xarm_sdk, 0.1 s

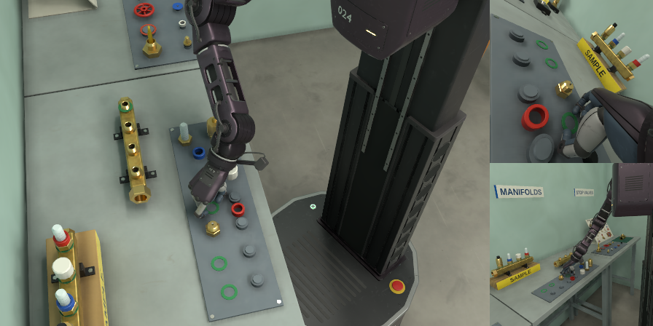R 392 -91 3, 0 0 -100, 98 17 0, 17, tips 14 19 90, 14 59 91, 5 37 56, -8 33 51, -17 33 46. Base. Camera 786 499 1123, -38 -46 -80, -77 63 0
arm.set_servo_cartesian([391.8, -90.9, 3.1, 180.0, 0.1, 100.1])
arm.set_gripper_position(176)
arm.move_thumb(13.8, 18.8, 90.4)
arm.move_index(14.1, 59.4, 90.8)
arm.move_middle(5.1, 36.7, 56.2)
arm.move_ring(-7.9, 33.5, 50.8)
arm.move_little(-17.4, 33.4, 45.7)
base.move(0.0, 0.0, 0.0)

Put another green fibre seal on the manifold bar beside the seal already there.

arm.set_servo_cartesian([391.4, -94.0, 7.5, 180.2, 0.2, 100.0])
arm.set_gripper_position(21)
arm.move_thumb(14.2, 27.3, 87.9)
arm.move_index(15.2, 50.9, 88.8)
arm.move_middle(5.1, 36.7, 55.0)
arm.move_ring(-7.9, 33.5, 49.7)
arm.move_little(-16.8, 33.9, 44.9)
